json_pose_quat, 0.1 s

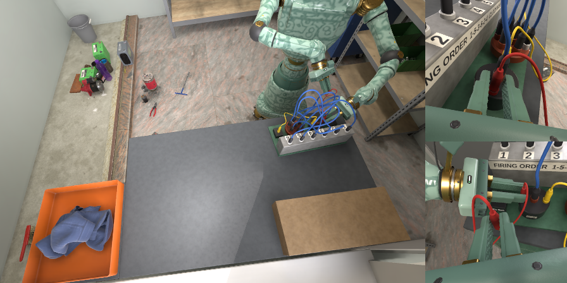R 566 114 166, 51 54 -67, 73 -69 0, 11. L 665 144 78, 57 -74 -36, -79 -61 0, 18. Base. Camera 1374 -189 1028, -42 -18 -89, -27 96 -7
{"right": {"position": [0.566, 0.114, 0.166], "rotation": [0.160, -0.840, -0.361, -0.373], "gripper": 0.011}, "left": {"position": [0.665, 0.144, 0.078], "rotation": [0.248, 0.741, -0.365, 0.506], "gripper": 0.018}, "base": [0.000, 0.000, 0.000]}

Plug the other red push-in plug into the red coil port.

{"right": {"gripper": 0.000}, "left": {"position": [0.660, 0.152, 0.079], "rotation": [0.245, 0.740, -0.367, 0.508], "gripper": 0.026}}
